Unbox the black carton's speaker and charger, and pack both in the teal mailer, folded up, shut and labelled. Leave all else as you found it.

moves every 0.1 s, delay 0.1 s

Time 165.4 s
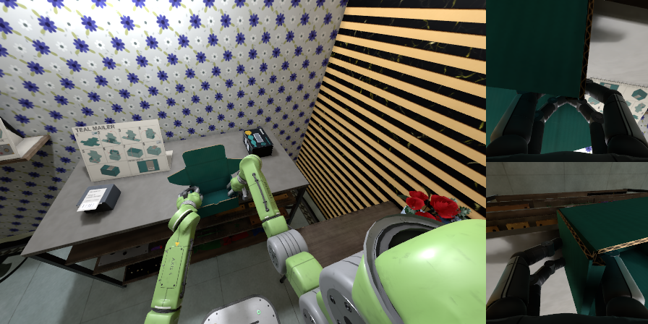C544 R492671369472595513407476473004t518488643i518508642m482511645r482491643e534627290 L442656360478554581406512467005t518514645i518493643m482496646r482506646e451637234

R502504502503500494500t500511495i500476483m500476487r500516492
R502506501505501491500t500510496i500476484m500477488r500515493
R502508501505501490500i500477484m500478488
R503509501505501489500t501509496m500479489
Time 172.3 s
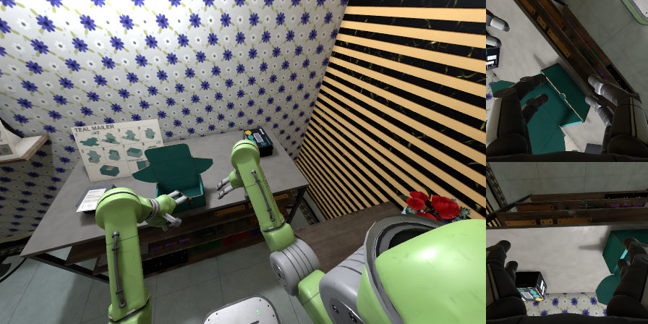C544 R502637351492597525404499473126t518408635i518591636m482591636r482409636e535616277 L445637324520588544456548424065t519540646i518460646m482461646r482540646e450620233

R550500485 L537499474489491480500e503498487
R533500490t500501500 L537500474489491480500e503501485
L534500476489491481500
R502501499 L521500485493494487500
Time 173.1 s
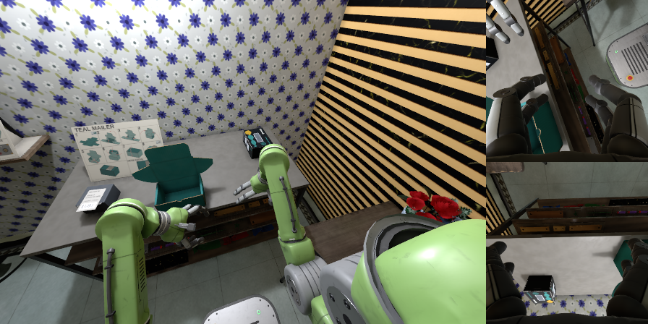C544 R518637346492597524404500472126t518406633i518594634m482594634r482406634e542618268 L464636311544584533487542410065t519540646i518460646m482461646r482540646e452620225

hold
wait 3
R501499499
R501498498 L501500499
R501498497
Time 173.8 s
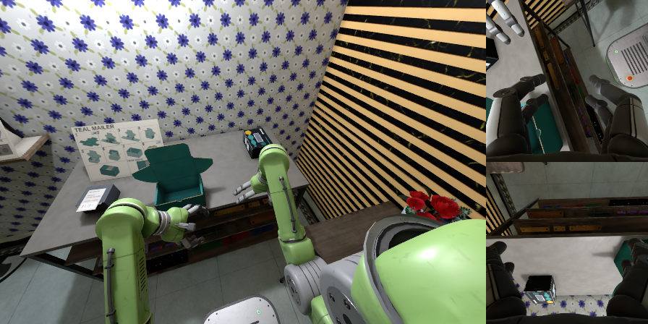C544 R519637346493597524404500472126t518406633i518594634m482594634r482406634e542618268 L464636311544584533487542410065t519540646i518460646m482461646r482540646e452621225

R501499498
hold
hold
R500498499e501498499 L500499500e500500502
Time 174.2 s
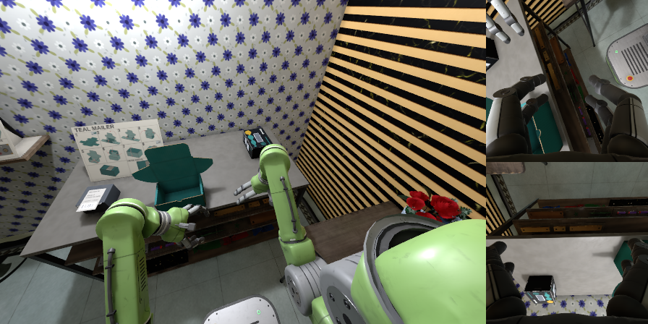C544 R519637346493597524404500472126t518406633i518594634m482594634r482406634e542617268 L465636311544584533487542410065t519540646i518460646m482461646r482540646e452621225

R500494499e501493499 L500494499e500496502
R500486499e500487500 L500486499e499489502
R500478499e500481501 L500478499e499481503
R500476499e500478501 L500476499e500478502
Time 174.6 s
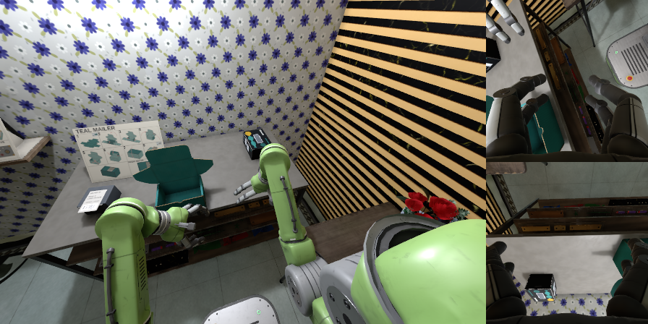C544 R519636346493597524404500472126t518406633i518594634m482594634r482406634e542618268 L465635312544584533487542410065t519540646i518460646m482461646r482540646e452622226

R500477499e500478500 L500477499e500477501
R500478499e500479500 L501479499e500478500
R501480499e500480499 L501481499e500479500
R501486499e501484498 L500486499e501482498
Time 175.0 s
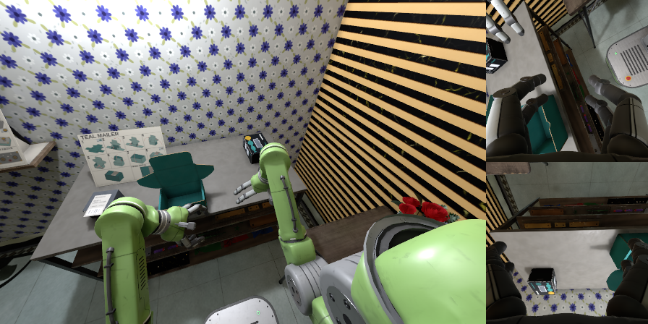C544 R519636346493597524404500472126t518406633i518594634m482594634r482406634e542618268 L465635312544584533487542410065t519540646i518460646m482461646r482540646e452622226

R500494499e500493499 Le500491499
hold
R500499499 L500499499500500500500
hold
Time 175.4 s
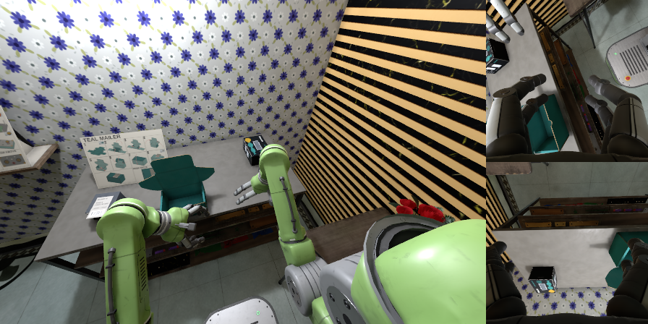C544 R519637346493597524404500472126t518406633i518594634m482594634r482406634e542617268 L464636312544584533487542410065t519540646i518460646m482461646r482540646e452621226

hold
B501500500
B508499500
B518497500
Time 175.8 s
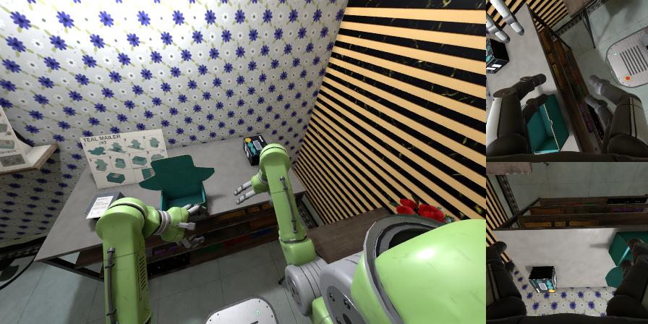C544 R519637346493597524404500472126t518406633i518594634m482594634r482406634e542617268 L464636312544584532487542410065t519540646i518460646m482461646r482540646e452621226

B530494499
L500502505 B540492499
B548491499
B553491499
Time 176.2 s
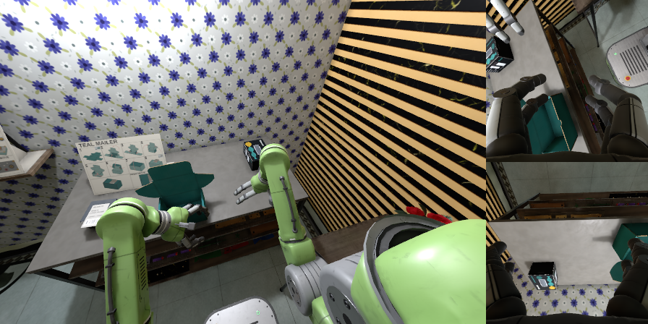C544 R519636347493597525404500472126t518406633i518594634m482594634r482406634e542617267 L464636312544584533487542410065t519540646i518460646m482461646r482540646e452621225

B556490499
B555490499
B553490499
B547492499
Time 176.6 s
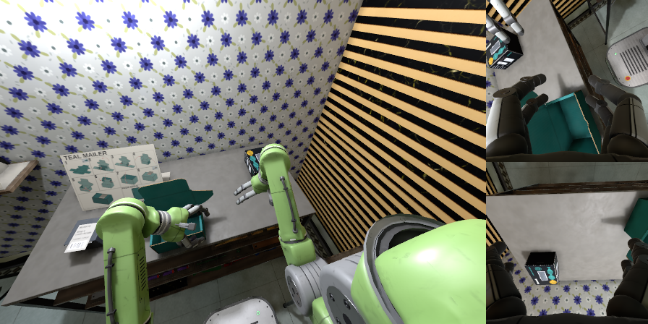C544 R519637345493597524404500472126t518406633i518594634m482594634r482406634e543617264 L465636311544584532487542410065t519540646i518460646m482461646r482540646e452621222

B539493499
B529495499
B518496499
B507499500
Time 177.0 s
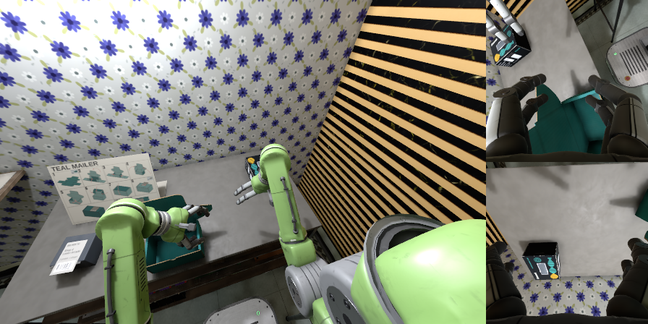C544 R519637344493597524404499472126t518406633i518594634m482594634r482406634e543617264 L465636310544584532487541410065t519540646i518460646m482461646r482540646e452621222

hold
hold
hold
hold
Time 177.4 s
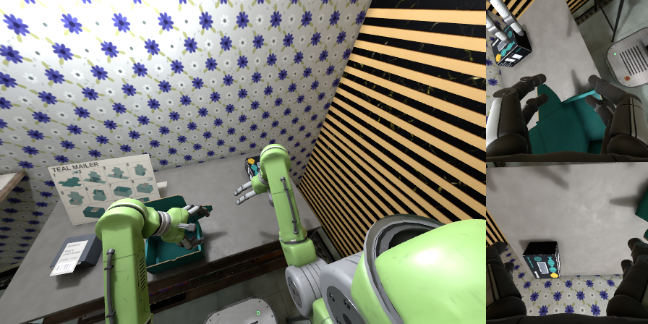C544 R519636346493597525404500472126t518406633i518594634m482594634r482406634e542617268 L465636311544584533487542410065t519540646i518460646m482461646r482540646e452621226

hold
hold
hold
hold
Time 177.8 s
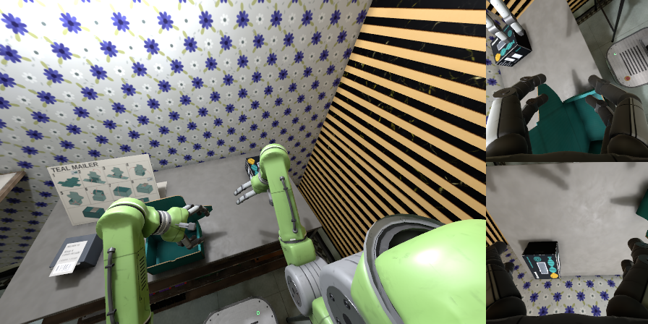C544 R519637345493597524404500472126t518406633i518594634m482594634r482406634e542617267 L465636311544584532487542410065t519540646i518460646m482461646r482540646e452621225

hold
Lt500494502i500502502m500501502r500498502
R500500500 L500500500t500475505i500510506m500506504r500490506
Lt500452501i500521509m500518508r500479509
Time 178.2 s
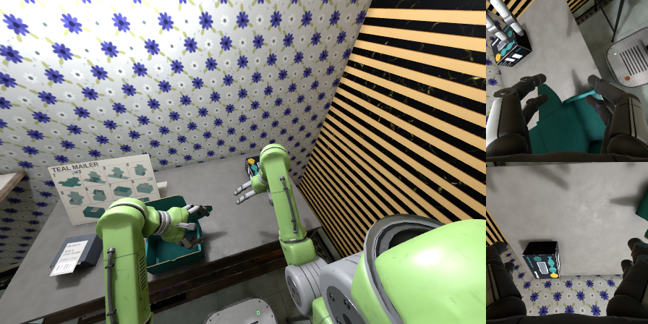C544 R519637346493597524404500472126t518406633i518594634m482594634r482406634e542617268 L465636312544584532487542410061t519537647i518460647m482460647r482540647e452621226

Lt500437490i500528507m500525507r500473507
Lt500444482i500522504m500525505
hold
Lt500480488m500505500r500494500
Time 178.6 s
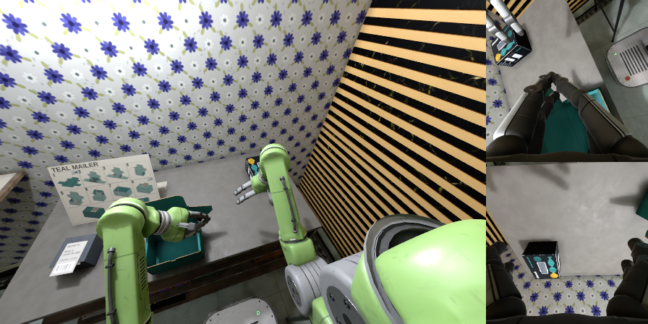C544 R519637346493597524404500472126t518406633i518594634m482594634r482406634e542617268 L465636312544584532487542410000t519481646i518472657m482483656r482516656e452621225

Lt498488492i500520497m500503499r500493498
Lt495497497i500529488m500506491r500486489
Lt488510500i500525472m500507474r500493473
Lt484519500i500519457m500503459r500500459
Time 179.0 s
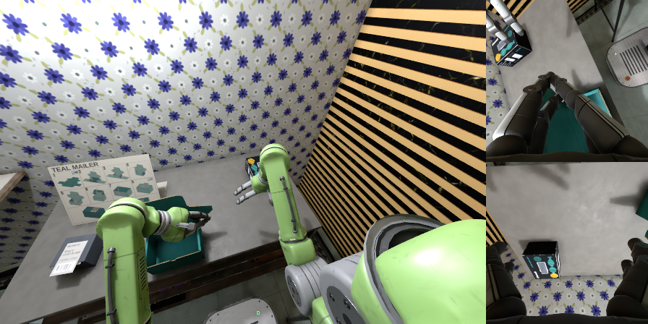C544 R519637346493597524404500472126t518406633i518594634m482594634r482406634e542617268 L465636312544584532487542410000t516482646i518474656m482491652r482504651e452621226

Lt487519500i500512460m500499463r500508462
Lt494513500m500496474
Lt497506500i500496489m500498488
Li500498495m500497495r500502497
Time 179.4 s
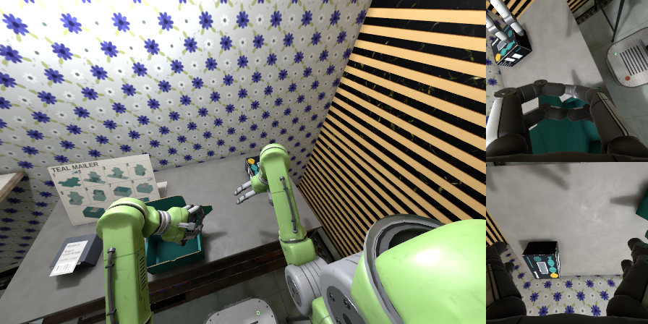C544 R519637346493597524404500472126t518406633i518594634m482594634r482406634e542617268 L465636312544584532487542410000t501500646i518489614m482491611r482510610e452621226

Lt500499499i500499496r500501499
R511506506501500500500 Lt500499499
R528515517502500501500 Li500500499
R540522525503500501500 Lt500499500
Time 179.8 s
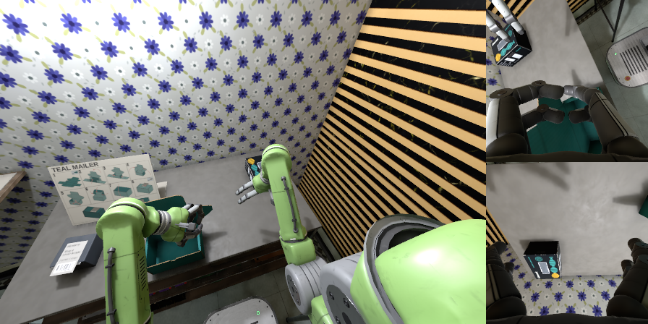C544 R522639348492597525404500472126t518406633i518594634m482594634r482406634e543618268 L465636312544584532487542410000t500500645i518488609m482489608r482511608e452621226

R544524527504500501500 Lt500499501i500501499
R542524530505500501500
R538522533505500500500
R527519538504500500500 L507506507501502500500
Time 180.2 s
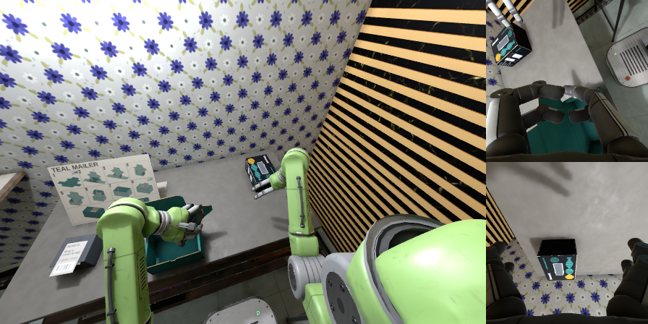C544 R537648358490595529404499472126t518406633i518594634m482594634r482406634e545625273 L465636312544584532487542410000t500499646i518488608m482488608r482511608e451621225

R511514544504500500500 L517517521503505499500
R496509548505500500500 L524526531504507499500
R487505549505500500500 L526528535504508499500
R482503548504500501500 L527526534504508499500
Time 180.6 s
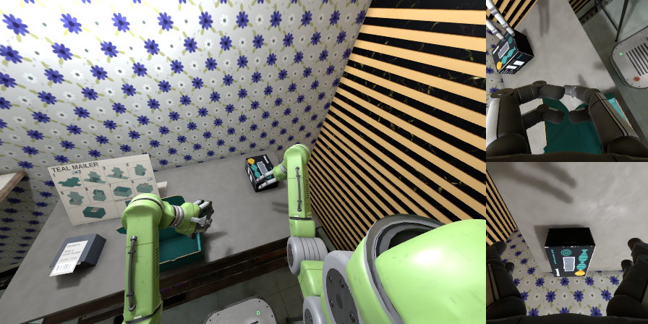C544 R542655379489593534404500471126t518406633i518594634m482594634r482406634e547627286 L472644321547582532480545413000t500500646i518489608m482488608r482511608e451625231

R481501547504500501500 L528523533505508498500
R481501547505500501500 L531521532505508498500
R481502547505500501500 L534518531505507499500
R481505547 L536515530505507499500
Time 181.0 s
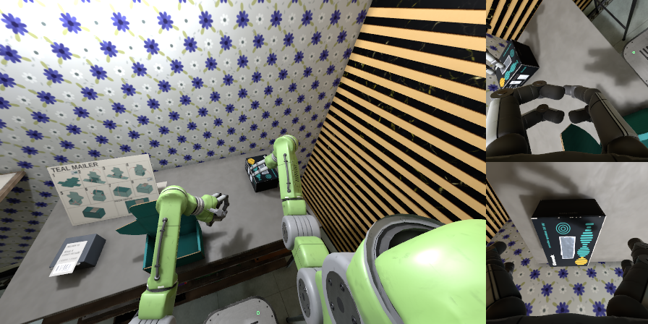C544 R535656400488592538404499471126t518406633i518594634m482594634r482406634e545623300 L485654335553580530471550418000t500500646i518489608m482488608r482511608e451629242

R481508546 L538512530506508498500
R483512543502500500500 L538510530505508498500
R485515538 L538510530505507498500
R490512525 L529507522504505499500
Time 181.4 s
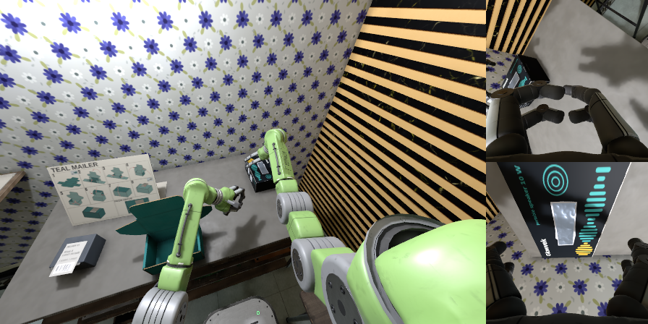C544 R528661419488591539404499471126t518406633i518594634m482594634r482406634e542614315 L501659348558577529463555425000t500500646i518489608m482488608r482511608e454630254

R495504510 L514503509
hold
hold
R498498497
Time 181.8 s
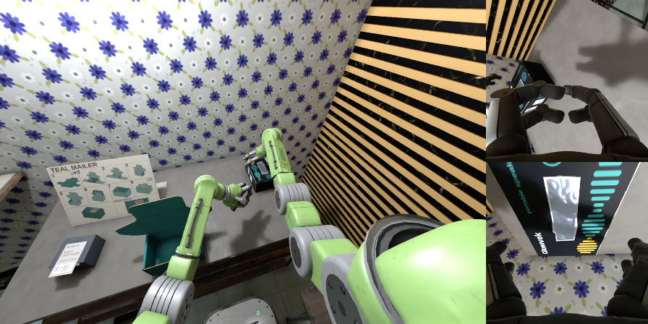C544 R527663423488591540404500471126t518406633i518594634m482594634r482406634e541610320 L507661352559576529461558428000t500500646i518489608m482488608r482511608e457629259

L499499499
hold
R498500500 L499499500
L498499500
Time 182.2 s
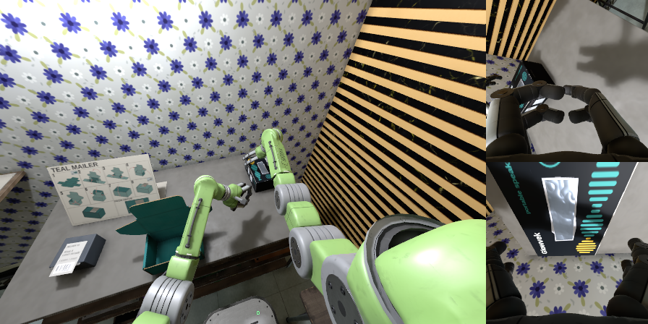C544 R527663423488591541404500471126t518406633i518594634m482594634r482406634e541610321 L507661353559576529461558428000t500500646i518489608m482488608r482511608e457629260

hold
hold
hold
R499507501499500500500
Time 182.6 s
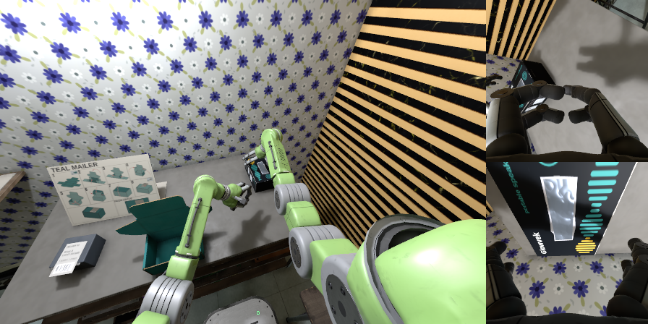C544 R526663424488591541404500471126t518406633i518594634m482594634r482406634e540610321 L506660353559575529461558428000t500500646i518489608m482488608r482511608e457629260

R498516503498500499500t500502502i500497502m500499500r500502501
R498520504498501499500t500507506i500491506m500493504r500508505
R497521504498501499500t500511508i500488508m500489507r500511507
R498521503498500499500t500511508i500489507m500489507r500511507
